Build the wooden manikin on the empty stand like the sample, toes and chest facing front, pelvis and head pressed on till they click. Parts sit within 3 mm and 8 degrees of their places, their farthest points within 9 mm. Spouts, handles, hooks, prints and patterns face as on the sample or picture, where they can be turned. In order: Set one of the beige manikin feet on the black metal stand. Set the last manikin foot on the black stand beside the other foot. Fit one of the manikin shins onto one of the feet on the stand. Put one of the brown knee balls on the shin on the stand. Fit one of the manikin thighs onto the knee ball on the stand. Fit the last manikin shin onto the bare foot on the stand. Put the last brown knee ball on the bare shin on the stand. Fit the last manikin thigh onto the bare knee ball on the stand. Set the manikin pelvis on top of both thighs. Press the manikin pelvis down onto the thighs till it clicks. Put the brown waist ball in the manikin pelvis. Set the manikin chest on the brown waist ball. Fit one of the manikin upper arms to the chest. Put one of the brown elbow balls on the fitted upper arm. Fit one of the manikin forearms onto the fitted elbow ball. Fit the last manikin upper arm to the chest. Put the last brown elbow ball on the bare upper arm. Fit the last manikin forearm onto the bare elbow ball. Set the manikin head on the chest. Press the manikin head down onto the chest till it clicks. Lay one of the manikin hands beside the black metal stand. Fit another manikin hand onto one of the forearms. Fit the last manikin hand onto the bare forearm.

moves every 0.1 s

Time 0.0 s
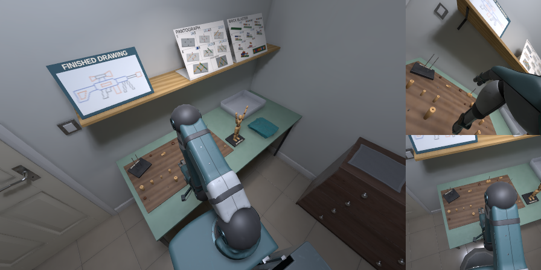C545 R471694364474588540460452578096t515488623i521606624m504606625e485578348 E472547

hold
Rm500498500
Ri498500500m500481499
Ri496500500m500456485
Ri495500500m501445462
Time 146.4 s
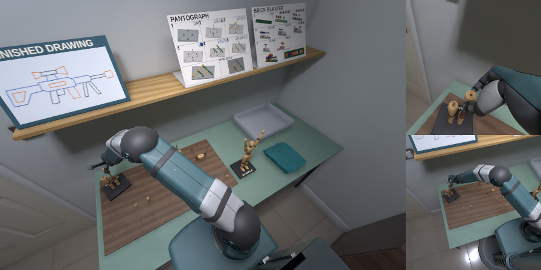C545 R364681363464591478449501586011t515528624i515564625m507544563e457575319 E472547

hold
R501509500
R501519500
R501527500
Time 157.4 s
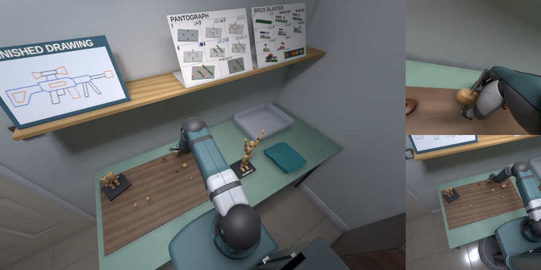C545 R453726427466594501502500600030t515516624i515578626m506544575e490600358 E472547

hold
hold
hold
Rt500505500i500495500
hold
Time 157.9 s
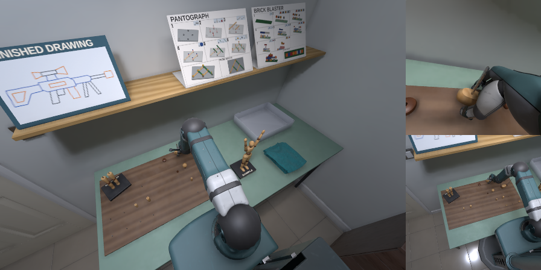C545 R453726427466594501502500600028t515517625i515577626m506544575e490601358 E472547

Rt500505500i500495500
Rt500504500i500495500
Rt500504500i500495500
Rt500504500i500495500
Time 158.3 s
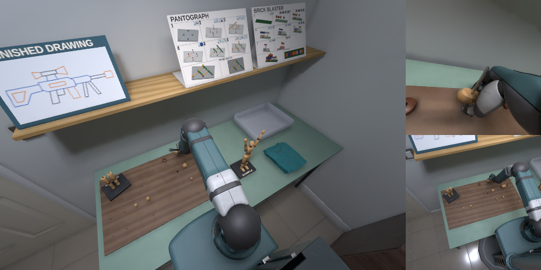C545 R453726427466594501502500600019t515523625i515570626m506544575e490601358 E472547

Rt500505500i500494500
Rt500505500i500494500
Rt500501499i500498499
Rt500504499i500495499m500500498
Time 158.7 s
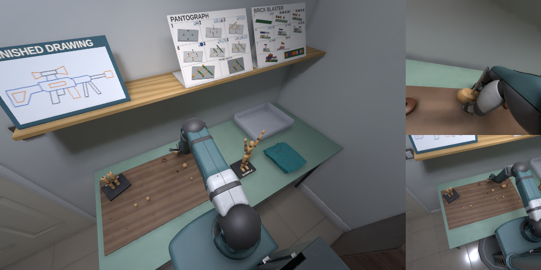C545 R453726427466594501502500600015t515525625i515567626m506544575e490601358 E472547

Rm500500497
Rt500506499m500500497
Rm500500497
hold
Rt500505499i501495499m500500497
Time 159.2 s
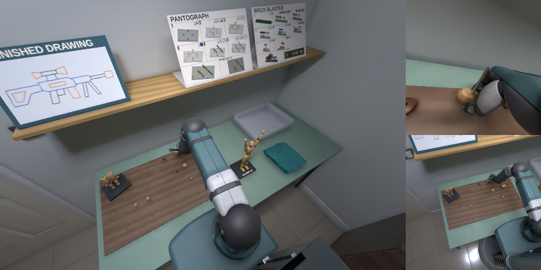C545 R453726427466594501502500600015t515525624i515567626m507544571e490601358 E472547

R499494500t500509499i501492498m500500497
R498485499500499500500t501511498i502489497m500500497
R490479493500498500500m500500497
R478478484500495500500t501512497i501488497m500500497
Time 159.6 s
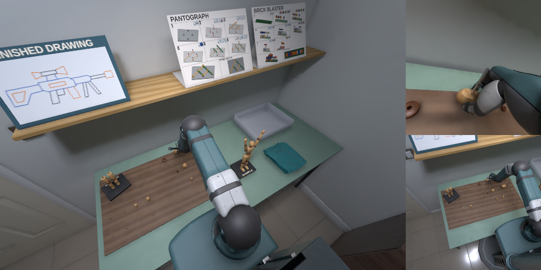C546 R451721425466594501501500600014t515526625i516566626m507544567e489596357 E472547

R467479476500493500500t501513497m500500497
R461479472500491500500
R458479470500491500500t501512497i502489497m500501498
R458479470500490500500
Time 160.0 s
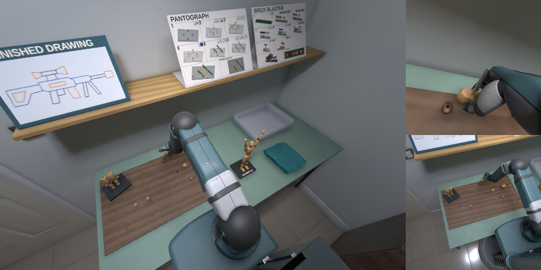C545 R436712414466594497489499599013t515526625i515566625m507544564e482587351 E472547

R457479469500490500500
R457479469500491500500
R457479469500491500500
R457480469500491500500
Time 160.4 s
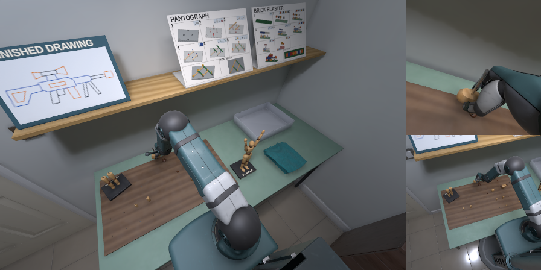C545 R418703401467594492475499597014t515526624i515566625m507545563e475580342 E472547

R457479469500491500500
R457479469500491500500
R457479469500491500500
R457479469500491500500
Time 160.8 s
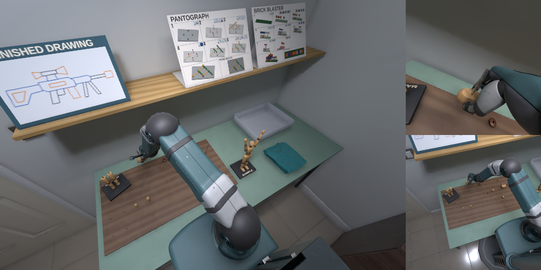C545 R403696390468594489464499593014t515526624i515566625m507545563e468575334 E472547

R457479469500491500500
R457479469500491500500
R458479468500492500500
R458479468500492500500
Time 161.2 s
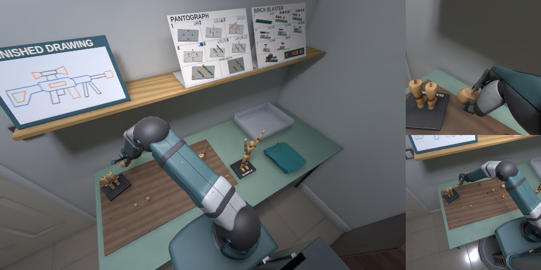C545 R385687377470594485452499588014t515526624i515566625m507545563e463573325 E472547

R458479469500492500500
R460480471500493500500
R465483474500494501500
R472486479500495501500
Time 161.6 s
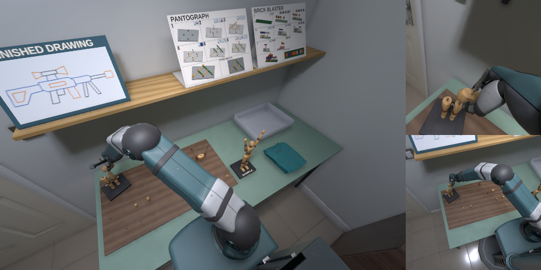C545 R367678364472594481442499581014t515526624i515566625m507545563e459573318 E472547

R482491486500497500500
R492496493
hold
hold
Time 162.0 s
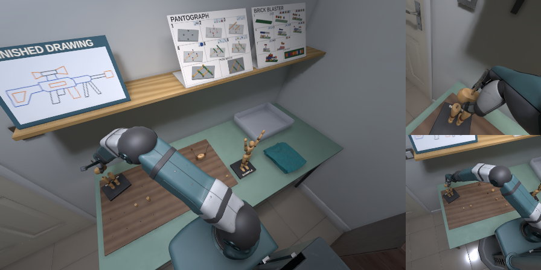C545 R362675360473594480439499579014t515526624i515566625m507545563e457573316 E472547

hold
R500506500500500499500
R500512500499500498500
R500515500499500498500
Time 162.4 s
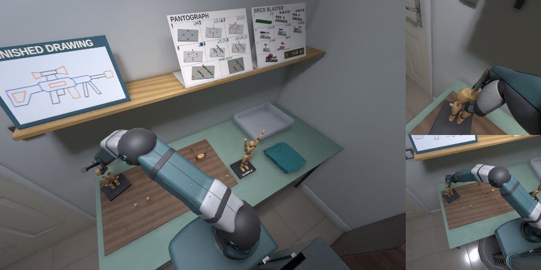C545 R362679360474594479439501579014t515526624i515566625m507545563e457575317 E472547

R500515499499500498500
R501515499
R500512500499500499500
R500509500
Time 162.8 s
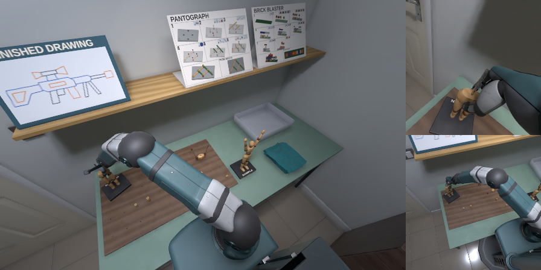C545 R362684360476595478439503579014t515526624i515566625m507545563e455579318 E472547

R500505500
R500504500
R501504500
R501505500
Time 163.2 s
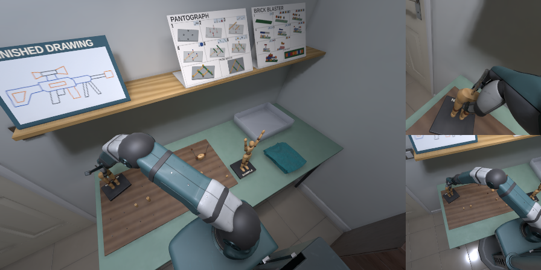C545 R362686360476595478439503579014t515526624i515565625m507545563e454580318 E472547

R500505500
R500504501
R500503501
R500503501
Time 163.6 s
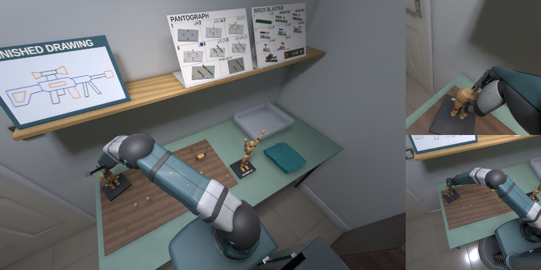C545 R362688360476595478439503579014t515526624i515565625m507545563e454582318 E472547

R500502500
hold
hold
Rt501509498i501492498
Rt500503499i500497499
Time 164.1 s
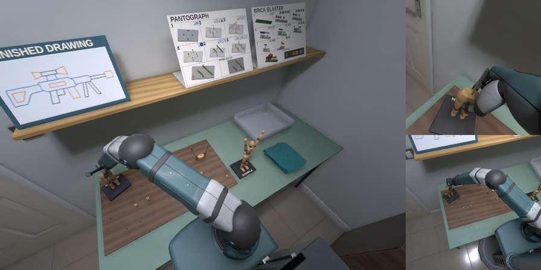C545 R362689360476595478439503579014t515526624i515566625m507545563e454582318 E472547

Rt500499500i500501500
Rt500497500i500503500
Rt500495500i500505500
Rt500490500i500511500m500499505
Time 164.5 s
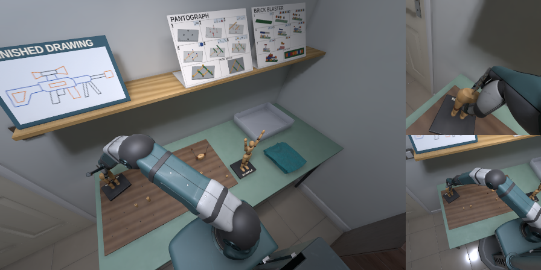C545 R362689360476595478439503579020t515522624i515570625m507545563e454582318 E472547

Rt500493500i500508500m500498507
Rm500498507
Rm500500506
hold
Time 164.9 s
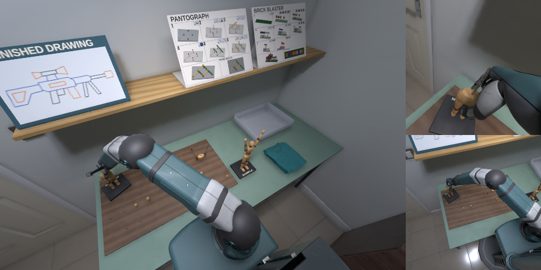C545 R362689360476595478439503579028t515516624i515577626m507543572e454582318 E472547

R500498500m500501503
R500491500
R500482500
R501479500501501502500
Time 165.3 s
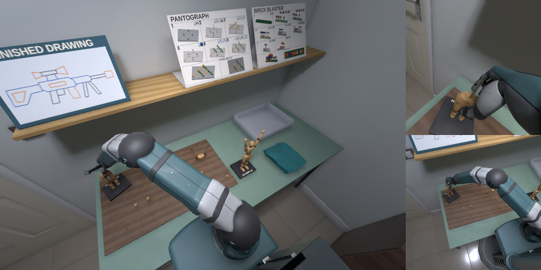C545 R362684360476595478439503579029t515516624i515577626m507544574e455580318 E472547

R502482500501501504500
R501489500
hold
hold
R500500500
